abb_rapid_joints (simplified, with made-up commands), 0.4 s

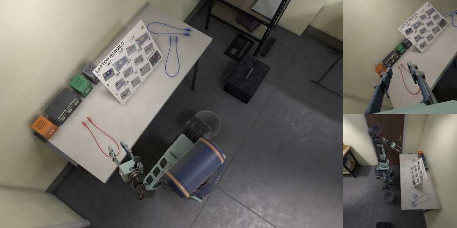R joints -75 -8 3 134 -67 85 -30, 331 184 238, 86 -35 -36, -48 -80 -36, 53. Torso joints 233. Base. Camera -42 269 1501, 18 -28 -94, -85 -53 0
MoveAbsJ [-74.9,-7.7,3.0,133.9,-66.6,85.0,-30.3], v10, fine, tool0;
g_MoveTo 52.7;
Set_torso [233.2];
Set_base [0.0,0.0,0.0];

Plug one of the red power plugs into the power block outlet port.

MoveAbsJ [-71.8,-0.6,1.4,130.8,-66.1,85.4,-12.3], v80, fine, tool0;
g_MoveTo 26.2;
Set_base [-0.2,0.0,0.0];
